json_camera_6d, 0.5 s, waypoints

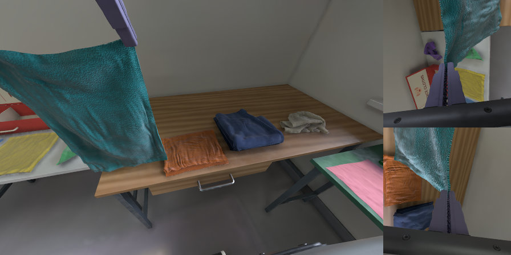R -120 -174 243, -5 16 99, -16 -97 15, 2. L -381 -136 202, -22 19 96, 17 97 -16, 3. Base. Head -12 42. Camera 1288, 0 -74 -67
{"right": {"position": [-0.120, -0.174, 0.243], "rotation": [-0.985, 0.155, -0.073, -0.165, -0.974, 0.155], "gripper": 0.002}, "left": {"position": [-0.381, -0.136, 0.202], "rotation": [0.961, -0.128, 0.244, 0.169, 0.973, -0.155], "gripper": 0.003}, "base": [0.000, 0.000, 0.000], "head": [-0.208, 0.732]}

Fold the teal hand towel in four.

{"right": {"position": [-0.119, -0.156, 0.228], "rotation": [-0.985, 0.161, -0.068, -0.170, -0.972, 0.164], "gripper": 0.000}, "left": {"position": [-0.380, -0.117, 0.186], "rotation": [0.961, -0.128, 0.244, 0.170, 0.972, -0.160], "gripper": 0.006}, "base": [0.000, 0.000, 0.000], "head": [-0.206, 0.731]}
